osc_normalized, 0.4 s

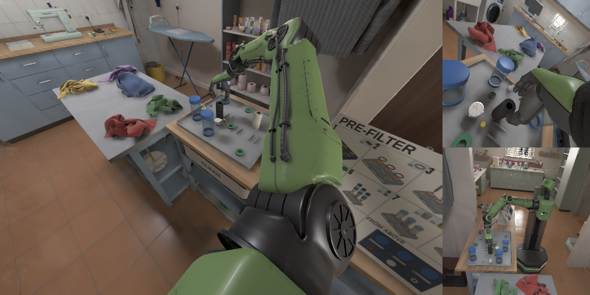R 558 -566 126, 0 0 -100, 98 20 0, 51, tips 15 14 124, 23 80 125, 6 80 125, -10 40 66. Base. Head -49 48. Camera 102 -59 514, 44 -50 -75, -75 -66 0

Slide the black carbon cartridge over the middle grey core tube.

[0.000, 0.007, -0.173, 0.002, 0.002, -0.112, -0.08, 0.000, 0.000, 0.000, 0.000, 0.000, 0.000, 0.000, 0.000, 0.000, 0.000, 0.000, 0.000, 0.000, 0.000, 0.000, 0.000, 0.000]
